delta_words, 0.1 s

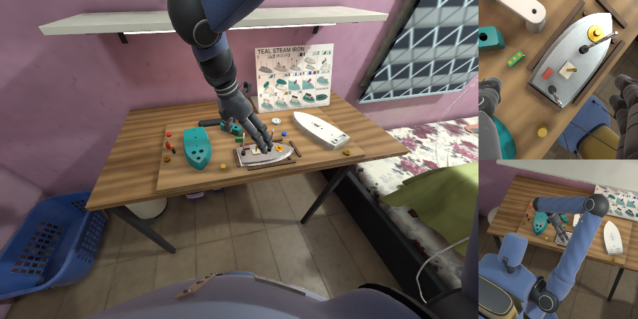R 22 360 431, 29 95 13, 73 -13 -67, 152, tips 0 -90 177, 15 88 179, -15 87 179. Base. Head 3 48. Camera 479, 0 74 67, 100 0 0

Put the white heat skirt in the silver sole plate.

R right 2 away 1t500503499i500497499m500497499 B500500500 E500500
